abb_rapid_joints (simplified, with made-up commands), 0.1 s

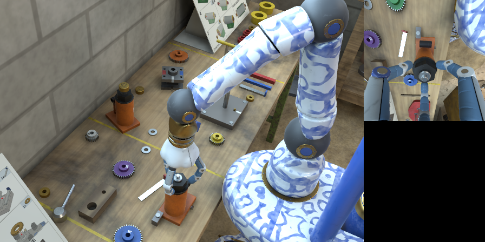R joints -12 5 28 127 -4 49 -109, 315 207 140, 0 -1 -100, -88 47 -1, 56, tips 0 -36 147, 31 18 146, -31 18 147. Torso joints 506. Base. Camera 66 810 962, 28 -67 -69, -89 -45 7
MoveAbsJ [-12.2,5.3,28.3,127.0,-4.0,48.9,-108.7], v10, fine, tool0;
g_MoveTo 55.8;
Set_thumb [0.0,-35.7,146.6];
Set_index [31.2,18.0,146.5];
Set_middle [-30.9,18.4,146.5];
Set_torso [506.4];
Set_base [0.0,0.0,0.0];

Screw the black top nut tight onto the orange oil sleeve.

MoveAbsJ [-11.1,5.3,29.6,126.9,-4.3,48.9,-126.4], v60, fine, tool0;
g_MoveTo 55.9;
Set_thumb [0.0,-35.7,145.9];
Set_index [31.1,18.0,146.5];
Set_middle [-31.2,18.1,145.8];
Set_base [0.2,0.1,0.0];
